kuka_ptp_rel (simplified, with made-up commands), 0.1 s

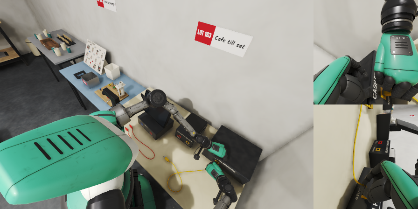R joints 51 18 -44 60 91 -60 -128, 614 -13 45, 62 38 -69, -53 85 -1, 0, tips 16 40 123, 16 57 124, 6 44 66, -10 41 58, -21 40 53. L joints 106 20 -134 80 -7 -14 115, 649 8 110, 42 -14 -90, -65 65 -40, 14, tips 14 -27 124, 15 -68 125, 7 -43 74, -10 -40 66, -21 -39 59. Torso joints 291. Base. Camera 163 -207 963, 19 65 -74, 96 -26 2

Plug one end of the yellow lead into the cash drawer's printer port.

R: PTP_REL {A1 0.55, A2 -0.63, A3 0.01, A4 -1.16, A5 0.02, A6 -0.12, A7 -0.38}
R: SET_thumb({thumb_x 0.0, thumb_y 1.1, thumb_z -0.4})
R: SET_middle({middle_x 0.0, middle_y 0.6, middle_z -1.2})
R: SET_ring({ring_x -0.5, ring_y 0.9, ring_z -0.7})
L: PTP_REL {A1 -0.06, A2 0.02, A3 0.05, A4 -0.08, A5 -0.05, A6 0.06, A7 0.00}
L: GRIP(22.6)
